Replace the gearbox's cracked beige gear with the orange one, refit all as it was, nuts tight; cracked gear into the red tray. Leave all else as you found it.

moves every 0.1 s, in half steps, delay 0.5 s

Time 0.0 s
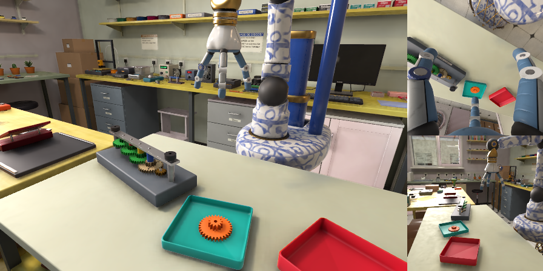C521 R513526409500600499582500443142t500418647i571541647m429541647e563456473

hold
R500496500
R500484500e500484500
R500468500e500466500
R500456500e500456500
R500448500e500456500
R500448500e500458500
R500454500e500458500
R500460500e500458500
R500460500e500458500
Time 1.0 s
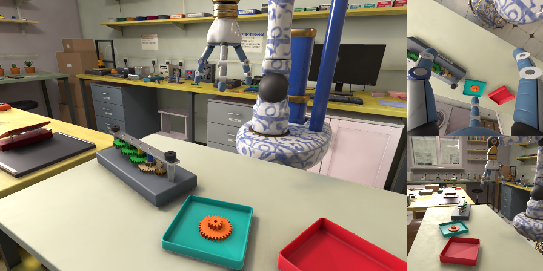C521 R513521409500600499582500443142t500418647i571541647m429541647e563453473

R500458500e500458500
R500458500e500458500
R500462500e500458500
R500472500e498458499
Re500476500
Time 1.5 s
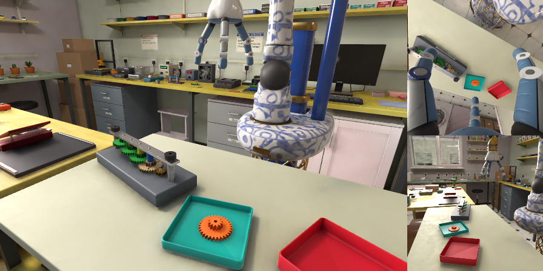C521 R513508409500600499582500443142t500418647i571541647m429541647e563441473

hold
hold
R500496500
hold
R498498499500502500500t500502500i498499500m502499500
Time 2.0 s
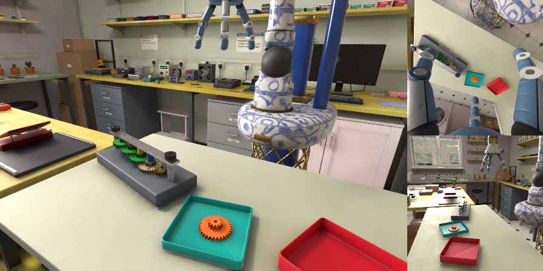C521 R513499409500600499582500443142t500418647i571541647m429541647e563430473

R492500490500514500500t500508500i493496500m507496500
R484502480500528500500t500512500i490494500m510494500
R477502469500542500500t500511500i491495500m509495500
R472504463500550500500t500508500i491495500m509495500
R468504460500554500500t500506500i491495500m509495500
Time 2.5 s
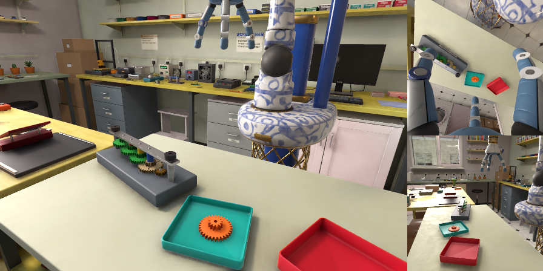C521 R513499409500600499582500443142t500418647i571541647m429541647e563429473

R468504460500554500500t500505500i491495500m509495500
R470506462500554500500t500505500i491495500m509495500
R473508461499554502500t500507500i491495500m509495500
R473510461499554502500t500507500i491494500m509494500
R472510463499554502500t500508500i490494500m510494500
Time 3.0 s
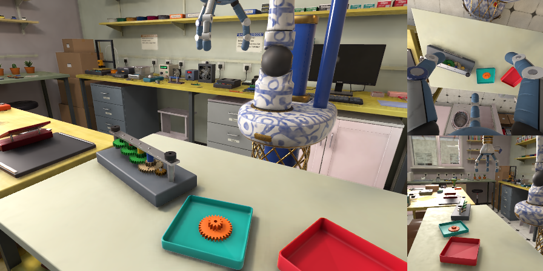C521 R508500402500600500558500419117t500433647i558533647m442533647e560430466

R470514462500554500500t500508500i490494500m510494500
R472516463500554500500t500508500i490494500m510494500
R472520465499554502500t500508500i489494500m511494500
R474522466499554502500t500509500i489494500m511494500
R474526466499554502500t500512499i489494499m511494499
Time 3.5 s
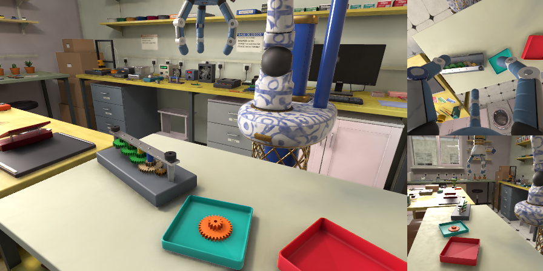C521 R500502391500600500511500401090t500443647i544525647m456525647e554433453

R476530468499554502500t500512499i495497499m506497499
R478532471499554502500t500512500i496498500m504498500
R481534474498554499500t500511500i498499500
R481536474500554500500t500507498i488493496m512493496
R482538476499554502500t500501500i499499500m501499500
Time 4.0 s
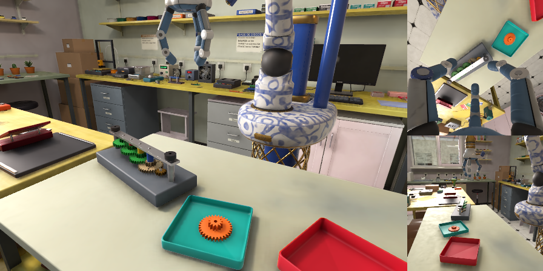C521 R492507381500600500460500408058t500455647i529517647m471517647e548438441

R486542481499554502500t500503500i497498499m503498499
R486544484499554502500t500513496i488493494m512493494
R488546485500554500500t500502501i503502501m496502501
R492546487500554500500t500498501
R492546490499554502500m490506504
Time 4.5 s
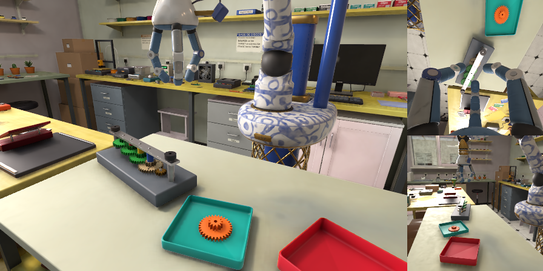C521 R487516373500600501420501439032t500472646i519511645m481511645e544445431

R493546493499554502500
R495548492500554500500
R496548495500554500500e507522474
R498548499499552502500
R500546500499550502500
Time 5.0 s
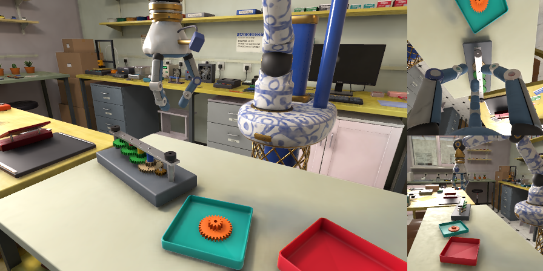C521 R484529369500600500401500486032t500475646i520512646m479512646e542451423

R500532500500532500500
R500520500
R500508500
hold
hold
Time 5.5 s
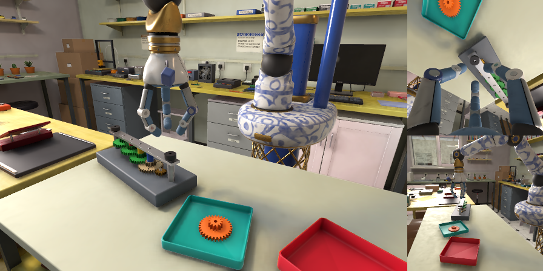C521 R483542368500600500407500536037t500473646i523513646m477514647e543456417

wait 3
R500508500500510500500
R502520501502520501500
R502530501502522501500
R502532501499518502500
R502532501499510502500
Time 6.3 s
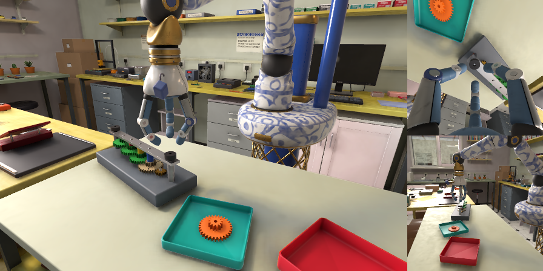C521 R483546368500600500410500545037t500473646i523513646m477514647e543458415

R500528500
R500516500
R500504500
hold
hold
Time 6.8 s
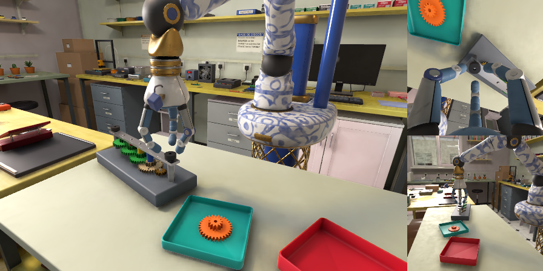C521 R483552368500600500418500557037t500473646i523513646m477514647e544460413

Rt500502500i498499500m503498500
Rt500505500i496498500m505497500
R500498500500498500500
R500500500500496500500t500505500i496498500m505497500
R500500500500496500500t500505500i496497500m505497500
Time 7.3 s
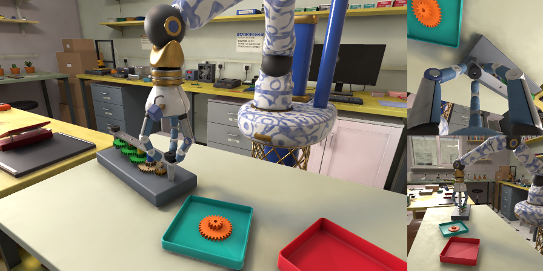C521 R483555368499600500419499558037t500473646i523513646m477514647e544461412

R500500500500494500500t500505500i496497500m505497500
R500498500500482500500t500499500i496497500m505497500
R499500502500466500500t500503499i497498499m504498498
R499500502501436498500t500508496i491495495m510495494
R500500500501408498500t500513494i486491491m516493490
R500500500498394499500
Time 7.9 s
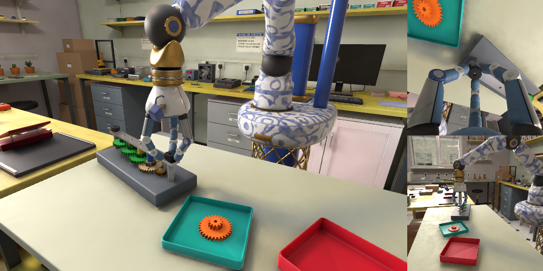C521 R483555368499600500417499556025t500479647i518511647m483510647e544461412

R500498500498392499500t500513494i485489491m517492491
R500498500501394498500
R501498498501394498500t500512495
R503498499500392500500i485488491m516493491
R502498501500394500500e486494515
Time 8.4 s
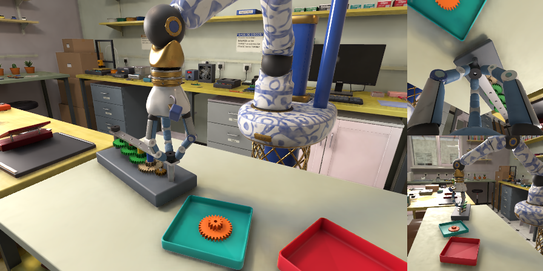C521 R483556368500600501401500513020t500481646i516510646m485508646e541460414

R502498501501394498500
R502498501501394498500
R503498502499394497500
R503498502501392498500
R503498502501394498500
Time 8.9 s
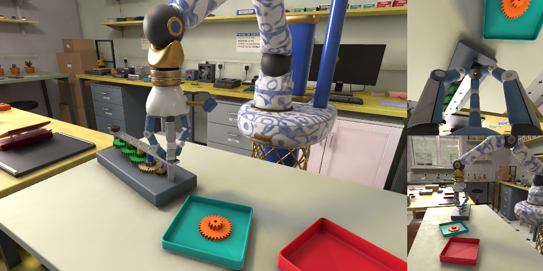C521 R483556368499600500436500423020t500482646i516511646m485508646e535458419

R503498502501394498500i486487491m517492491
R502498504500394500500
R502498504500394500500
R502498504501394498500e484500514
R501498503501394498500
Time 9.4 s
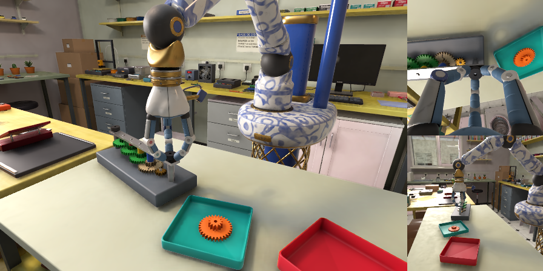C521 R483555367499600500530500405020t500482646i515511646m485509646e529457424

R501498503501394498500
R499498504501400498500m517494491
R499498504498438499500
R499498504498478499500
hold
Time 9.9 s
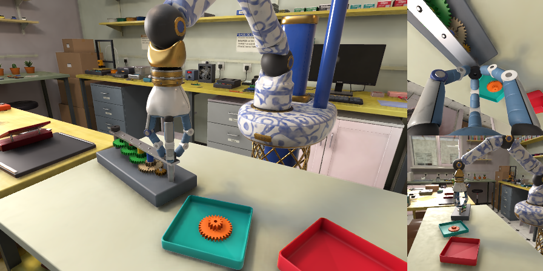C521 R483555367499600500596501473020t500482646i515510646m485508646e524457428

hold
R499498502502504501500t500509496i490490494m513495494
R499496502502508501500t500503499i496496498m504498498
R499496502500522500500t500499500i501500500m499500500
R499496502500540500500t500499500i501501500m499501500
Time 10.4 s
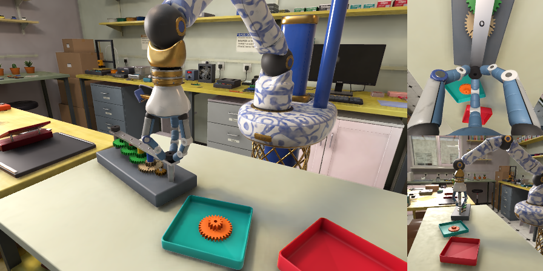C521 R483555367500600499592501540020t500482646i516510646m485509646e520458431

R499496502500568500500t500498500m499501500
R499498502500590500500t500498499i501501499m499501499
R502500501500602500500t500496499i503502499m497501499
R502500501500602500500t500497500
R500500500502604501500i502501500m497501500
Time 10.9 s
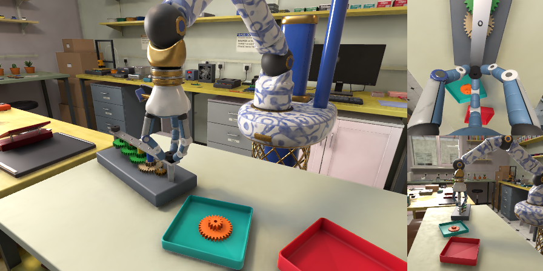C521 R483555367499600500594501533022t500481647i517510647m484510647e521458431

R500500500502604501500
R500500500500604500500
R500500500500602500500i501500501
R500500500500602500500e525502480
R500500500500604500500
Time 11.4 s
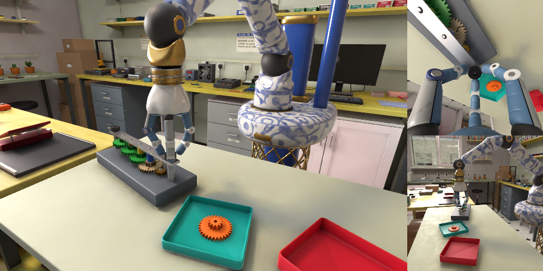C521 R483555367500600500589500455030t500476646i520512646m481511646e525457428

R500500500500604500500
R499500502502602501500
R500500500502602501500
R500500500499602502500
R499500502499602502500
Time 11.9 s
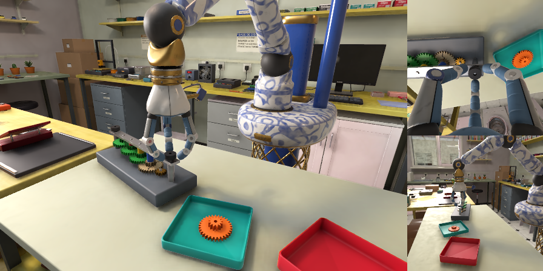C521 R483555367500600500514500401032t500476646i521512647m480512646e531457423

R499498502500604500500
R500498500500604500500
R500500500502602501500
R500500500501602503500
R500500500499602502500
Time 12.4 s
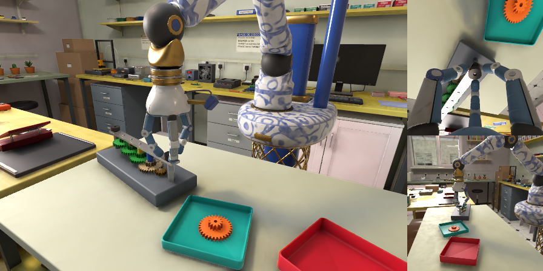C521 R483555367500600500426500432032t500476646i521512647m480512646e536458418

R502500501500602500500e523514479
R499500502500602500500
R500500500501602503500
R499500502501604503500
R500500500500604500500
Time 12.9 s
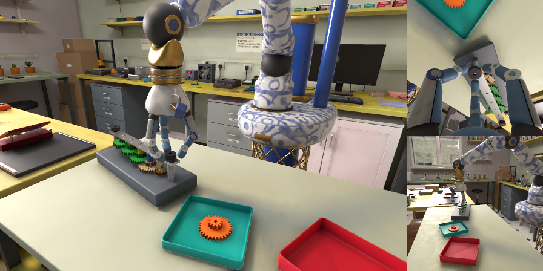C521 R483555367500600500403500522032t500476646i521512647m480512646e541460414

R501500498500596500500
R500500500500560500500
hold
R499500502500504500500
hold
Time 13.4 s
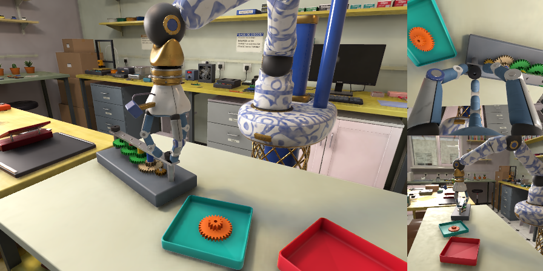C521 R483555368499600500463500593032t500476646i521512647m480512646e547464409

hold
R502500501500498500500t500503500i497498500m501499501
R502500501500496500500t500505500i495497500m503498501
Rm504498500
R500500500500498500500t500505500i495497500m505497500
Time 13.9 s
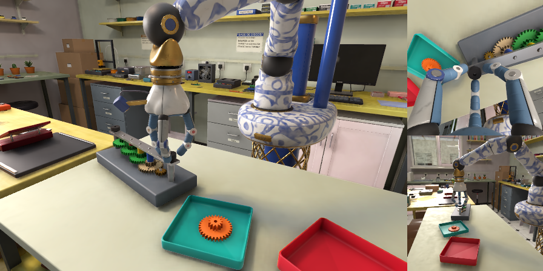C521 R483555367500600500508500600032t500476646i521512647m480512646e548466407

R500500500500496500500t500499500i495497500m505497500
R502500501500494500500t500499500i499500500m505497500
R502502501500482500500t500505498i495497497m504498497
R501502498500464500500t500511496i489494494m510495494
R500500500500436500500t500515494i484490491m514493492
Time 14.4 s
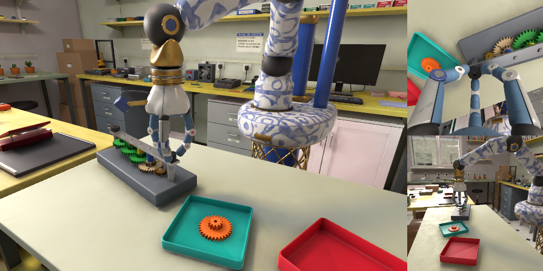C521 R483555367500600500507500600025t500479647i518510647m482510647e548465407

R500500500500408500500t500512495i486491493m512493494
R502500501500396500500t500510495i487491493m511493494
R502498501501394498500t500512495i486491492m513493493e484488514
R502500501501394498500t500513494i484490491m515492492
R502500501501394498500i483489490m515491491
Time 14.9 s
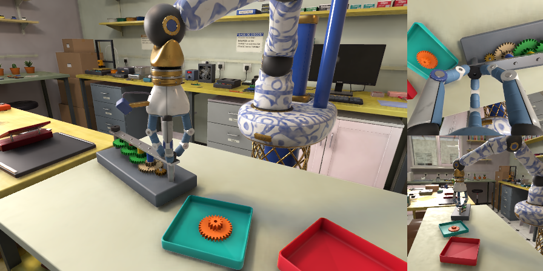C521 R483555367500600500486500599021t500481647i516510647m484509646e548465408

R502498501499394497500
R502500501499394497500
R502500501500394500500
R502498501500394500500
R502498501501394498500
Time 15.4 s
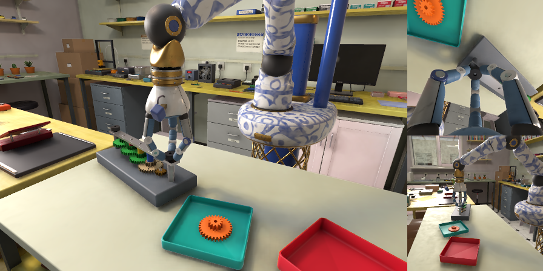C521 R483555367499600500410499545020t500482646i516509647m485509646e543461412

R501498503501394498500
R501500503501396498500
R502500501499394497500e484498514
R502498501499394497500
R502498501500394500500
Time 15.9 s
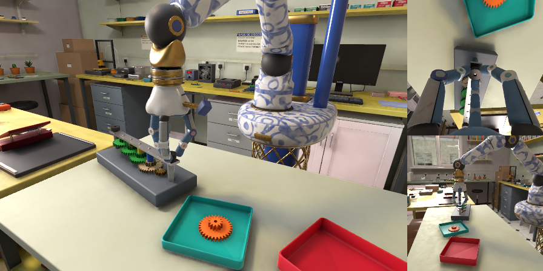C521 R483555367499600500414499449020t500482646i515510646m484509646e538458417

R502500501500396500500i485489491m517492491
R502498501501396498500
R500498500501394498500
R500498500500394500500
R502498501498394499500
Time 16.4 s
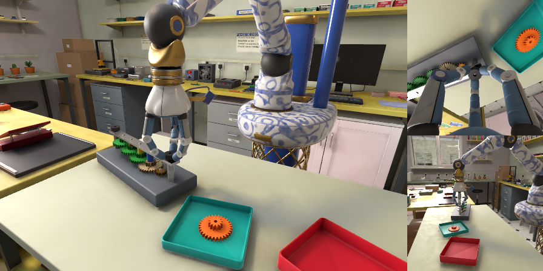C521 R483555367500600500495500400020t500482646i515509646m484509646e533457421

R502498501498394499500
R500498500500394500500
R501498498500394500500
R503498499501394498500
R503498499501394498500
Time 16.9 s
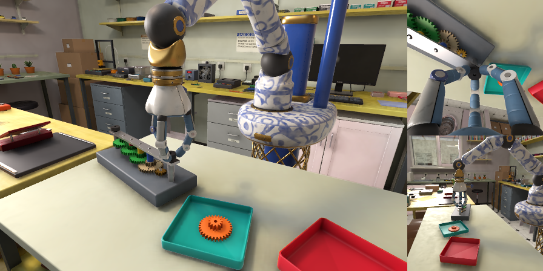C521 R483555368499600500580501441020t500481646i515509646m484509646e527457426

R503498499498396499500
R503498499498402499500
R503498499500438500500
R503498499500478500500
hold
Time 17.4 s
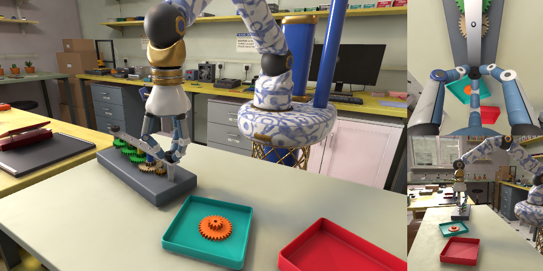C521 R483555368500600501594500535020t500481646i516508646m485509646e521457430

hold
Rt500510495i487493493m511493494
R503498499500508500500t500504498i496497498m504498498
R503496499500522500500t500499500i501500500m499500500
R502496501500540500500t500499500i501501500m499501500
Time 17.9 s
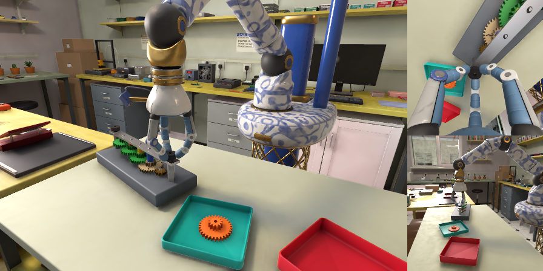C521 R483555368499600500559500580020t500481646i516508647m485509646e517459433

R500498500500568500500t500498500i500501500m498501500
R500500500500592500500t500498500i500502500m498501500
R500500500500604500500t500496500i502502500m496502500
R500500500500606500500t500497500m497501500
R500500500500606500500t500499500i503501500
R500500500502606501500i502501499m498501500
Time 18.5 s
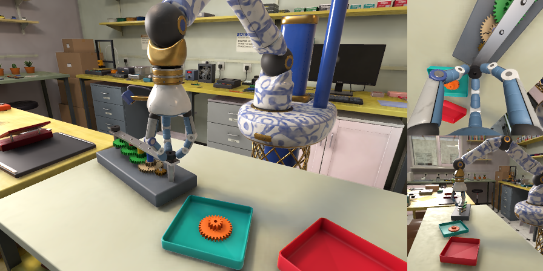C521 R483555368499600500571500570024t500479647i519508647m484510646e518458433

R499500502502606501500
R499498502500606500500i500501500
R499498502500606500500
R500500500502604501500
R501500498502604501500
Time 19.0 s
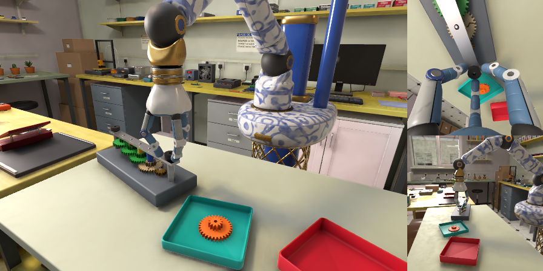C521 R483555367500600500599500485031t500475647i520511647m481512646e523457429

R500500500500606500500
R501500503499606502500
R502500501499606502500
R500500500500604500500
R500500500500604500500
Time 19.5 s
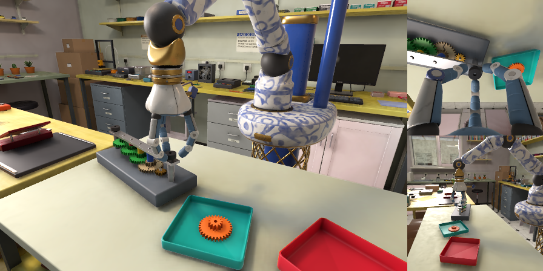C521 R483555368500600500541500409032t500476647i521512647m479512646e528457425

R500500500502606501500e526508479
R499500502502606501500
R498500499499606502500
R500500500499604502500
R501500503500606500500
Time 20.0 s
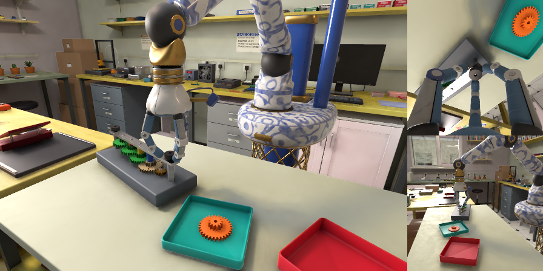C521 R483555368500600500447500415032t500476647i521512647m479512646e533457421

R499500502500606500500
R498500499502606501500
R500498500502606501500
R502500501499604502500
R500500500499604502500
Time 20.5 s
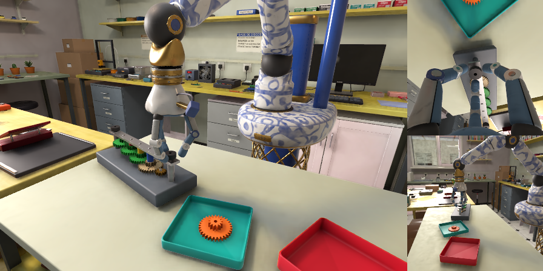C521 R483555367500600500400500498032t500476647i521512647m479512646e539459416

R500500500500606500500e524518478
R500500500502600501500
R500500500501562503500
R499500502500522500500
hold
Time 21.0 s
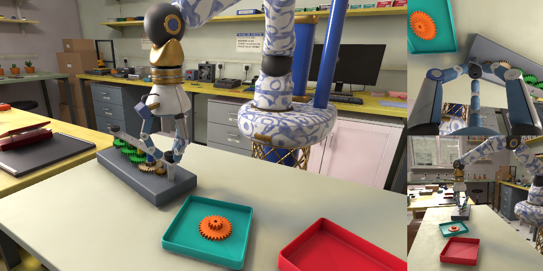C521 R483555368500600500443500582032t500476647i521512647m479512646e544462411

hold
R501500498t500503500i497498500m501499501
R501500498500498500500t500506500i495497500m503498501
Rm504497500
R500500500500496500500t500506500i495497500m505497500
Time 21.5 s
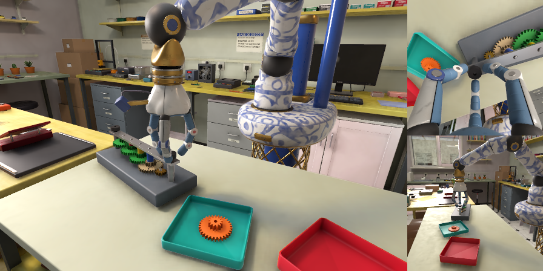C521 R483555368500600500507500600032t500476647i521512647m479512646e548465408

Rt500501500i499500500m505497500
R502500501500494500500m505497500
R501500503500482500500t500505498i494496497m504497498
R500500500500464500500t500511496i488492494m509495495
R500500500500434500500t500513495i486491493m511495494
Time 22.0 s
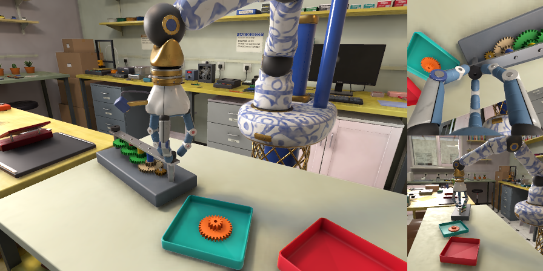C521 R483555367500600500506500600025t500480647i518510647m481511647e548465407

R500500500500408500500m511494494
R500500500500396500500i487490493m512493494
R500500500501394498500t500512494i485489492m513492492
R502500501501394498500t500514493i484488490m515491491
R502500501498394499500i483487490
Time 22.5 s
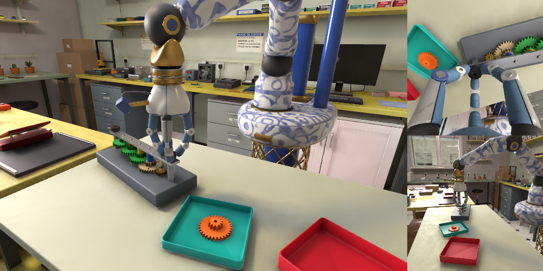C521 R483555367500600500491500600021t500481647i517510647m484509647e547464408

R500500500498394499500
R500498500501394498500m515490491
R500500500501394498500
R503500499501394498500
R503498499501394498500e484494514
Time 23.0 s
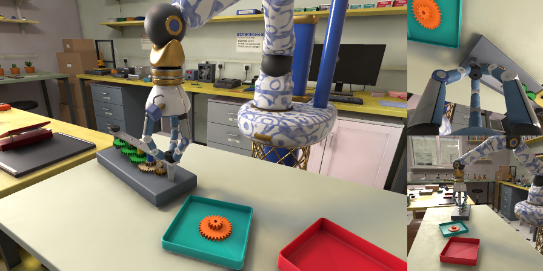C521 R483555367499600500415499552020t500482647i516510647m485509646e542460413

R503500499499394497500
R503500499498394499500
R502500501500394500500i485486491
R503500499501394498500
R503498499501394498500
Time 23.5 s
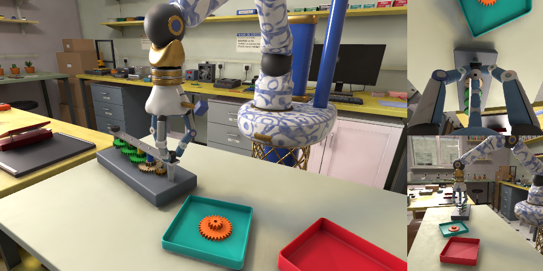C521 R483555367499600500410499457020t500483647i516511647m485509646e536458418

R502500501501392498500
R502500501500394500500i486486491
R502498501498396499500
R502498501501394498500e484502514
R502500501501394498500
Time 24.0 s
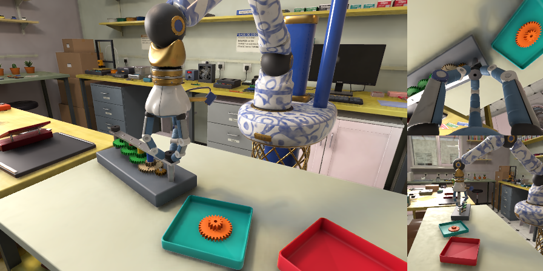C521 R483555367499600500486500401020t500482647i515510647m484509647e531457422

R502500501500394500500
R502498501498394499500
R502498501500394500500
R500500500500392500500
R500498500501394498500
